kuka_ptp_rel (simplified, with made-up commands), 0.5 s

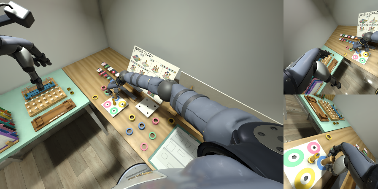R joints 62 5 -78 35 88 -39 -35, 675 -9 70, 0 0 -100, 60 80 0, 26, tips 15 27 124, 23 68 125, 6 68 124, -10 43 56, -22 42 51. L joints 104 50 -72 122 78 -98 69, 474 173 495, 0 0 -100, -100 0 0, 96, tips 15 12 123, 21 -106 124, 4 -106 125, -13 -107 122, -28 -104 102. Torso joints 843. Base. Head -20 52. Camera 121 -25 727, 58 -21 -79, -34 -94 0

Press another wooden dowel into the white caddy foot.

R: PTP_REL {A1 0.00, A2 -0.11, A3 0.06, A4 -0.23, A5 0.09, A6 -0.02, A7 -0.19}
R: GRIP(33.6)
R: SET_thumb({thumb_x 0.0, thumb_y -1.4, thumb_z 0.5})
R: SET_index({index_x -0.3, index_y 1.2, index_z 0.5})
R: SET_middle({middle_x 0.0, middle_y 0.9, middle_z 0.5})
R: SET_ring({ring_x 0.6, ring_y -1.0, ring_z 7.5})
R: SET_little({little_x 0.3, little_y -3.0, little_z 6.0})
L: PTP_REL {A1 -0.03, A2 -0.01, A3 -0.02, A4 -0.05, A5 -0.03, A6 0.03, A7 -0.04}
